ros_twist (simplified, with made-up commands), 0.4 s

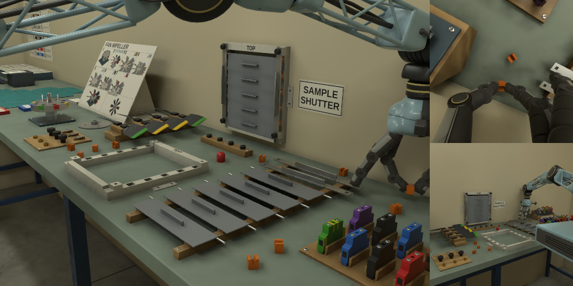R 950 -273 897, 1 -1 -100, -56 83 -1, 8, tips 0 -17 175, 30 104 172, 0 15 177, -30 101 174. Camera 214 -790 1225, 46 84 -29, 88 -48 0

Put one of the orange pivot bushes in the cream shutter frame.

twist: {linear: {x: -0.120, y: 0.093, z: 0.085}, angular: {x: 0.00, y: 0.00, z: -0.11}}
gripper: {position: 0.000}
thumb: {thumb_x: 0.000, thumb_y: 0.000, thumb_z: 0.000}
index: {index_x: 0.000, index_y: -0.011, index_z: 0.006}
middle: {middle_x: 0.000, middle_y: 0.000, middle_z: 0.000}
ring: {ring_x: 0.000, ring_y: -0.006, ring_z: 0.002}
